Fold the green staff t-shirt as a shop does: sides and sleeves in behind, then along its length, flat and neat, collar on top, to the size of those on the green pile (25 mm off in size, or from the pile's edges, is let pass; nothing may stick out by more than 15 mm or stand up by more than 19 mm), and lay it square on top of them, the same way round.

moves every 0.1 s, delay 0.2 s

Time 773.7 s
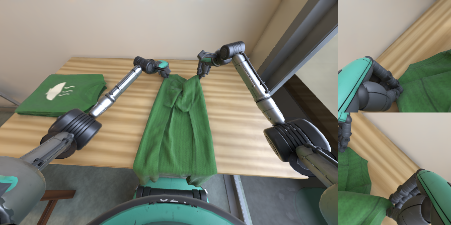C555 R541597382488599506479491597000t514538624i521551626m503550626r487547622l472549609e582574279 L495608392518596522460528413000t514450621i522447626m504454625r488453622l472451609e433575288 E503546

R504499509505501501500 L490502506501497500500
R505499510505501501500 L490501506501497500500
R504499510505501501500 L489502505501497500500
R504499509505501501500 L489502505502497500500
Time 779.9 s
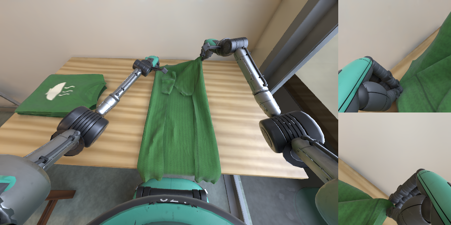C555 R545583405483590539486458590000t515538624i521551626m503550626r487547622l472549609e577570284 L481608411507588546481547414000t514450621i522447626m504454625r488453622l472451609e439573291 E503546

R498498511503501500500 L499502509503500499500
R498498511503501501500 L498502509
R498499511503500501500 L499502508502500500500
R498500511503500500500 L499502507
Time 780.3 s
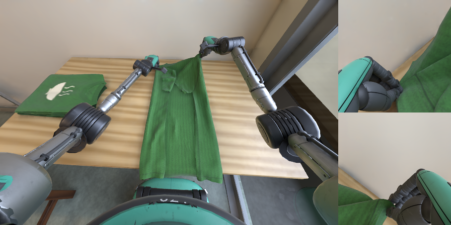C555 R544582409483588544488454588000t515538624i521551626m503550626r487547622l472549609e574568286 L481608415508587549481550415000t515449621i522447626m504454625r488453622l472451609e441571292 E503546

R498499510503501500500 L499502507502500499500
R498499509503501500500 L498502507502499499500
R499500507 L499502505
R499500504 L500502503501500500500
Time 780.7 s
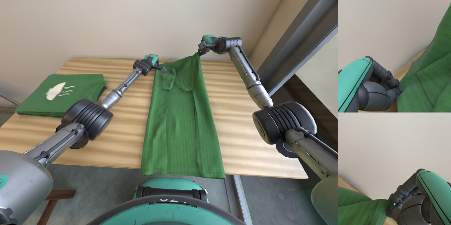C555 R543582414483587547488451586000t515538624i521551626m503550626r487547622l472549609e572566288 L480608418508585552482552417000t515449621i522447626m504454625r488453622l472451609e444569294 E503546

hold
hold
hold
hold
hold
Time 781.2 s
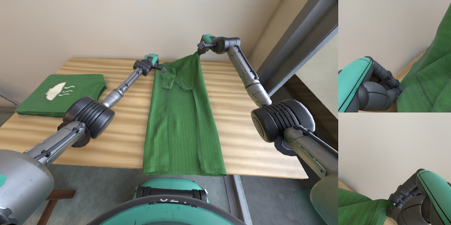C555 R543582415483586548488450586000t515538624i521551626m503550626r487547622l472549609e571565289 L480608419508585553482553417000t515449621i522447626m504454625r488453622l472451609e445568294 E503546

hold
hold
hold
hold
hold
R500500501
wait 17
R497501500
R494502501
R491504501499500500500
R491504501
R491506500498500500500
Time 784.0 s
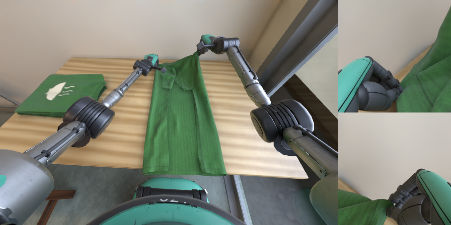C555 R541582415483586548488450586000t515538624i521551626m503550626r487547622l472549609e569565289 L480608419508585553482553417000t515449621i522447626m504454625r488453622l472451609e445568294 E503546

R491507500
R492507499498500500500
R495507499498500500500
R497508498497500500500
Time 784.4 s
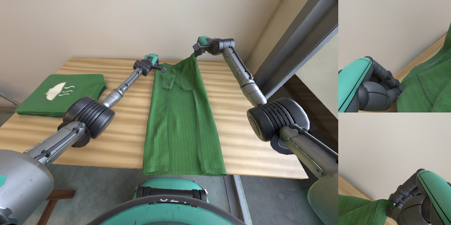C555 R538585415483587546488452587000t515538624i521551626m503550626r487547622l472549609e567565290 L480608419508585553482553417000t515449621i522447626m504454625r488453622l472451609e445568294 E503546

R497509497497500500500
R497509496497500499500
R497509495497500499500
R498509494497500500500
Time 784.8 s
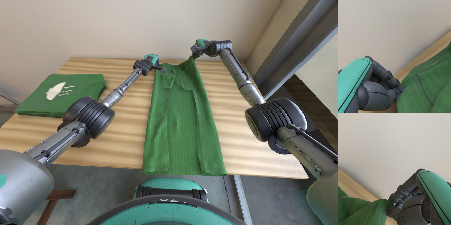C555 R536588413483589542488456589000t515538624i521551626m503550626r487547622l472549609e567565290 L480608419508585553482553417000t515449621i522447626m504454625r488453622l472451609e445568294 E503546

R499509493497500500500
R499508494497500500500
R499508494497500499500
R499508495
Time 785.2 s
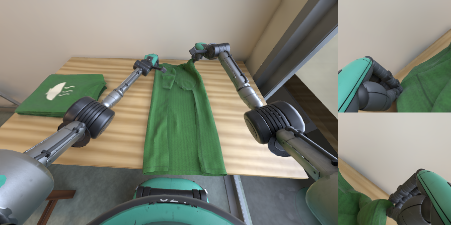C555 R536592411484591539488459591000t515538624i521551626m503550626r487547622l472549609e567567288 L480608419508585553482553417000t515449621i522447626m504454625r488453622l472451609e445568294 E503546

R500506496498500500500
R500504497
R500501499
hold
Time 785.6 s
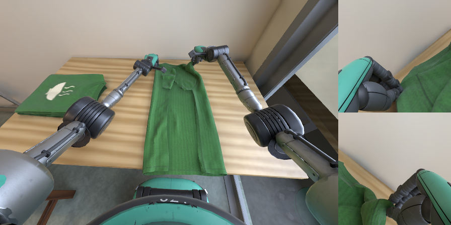C555 R535595409484592536488462592000t515538624i521551626m503550626r487547622l472549609e567569288 L480608419508585553482553417000t515449621i522447626m504454625r488453622l472451609e445568294 E503546

hold
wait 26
R503500502501500500500
R506500504502500500500
R508501506503500500500
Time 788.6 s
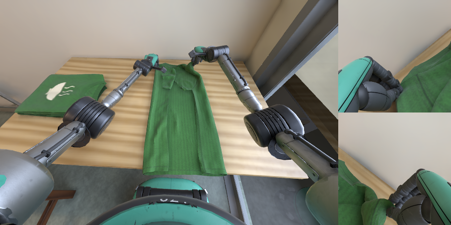C555 R536595409484592536488462592000t515538624i521551626m503550626r487547622l472549609e568569288 L480608419508585553482553417000t515449621i522447626m504454625r488453622l472451609e445568294 E503546

R508500507503500500500
R508500507504500500500
R508500507504501501500
R507501508505500501500
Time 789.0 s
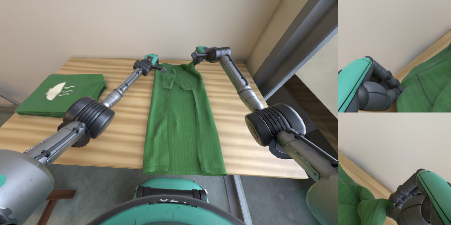C555 R539595411484590540488458590000t515538624i521551626m503550626r487547622l472549609e568568288 L480608419508585553482553417000t515449621i522447626m504454625r488453622l472451609e445568294 E503546

R505500508505500501500
R503500509505500501500
R502501509506500501500
R500504509507500501500
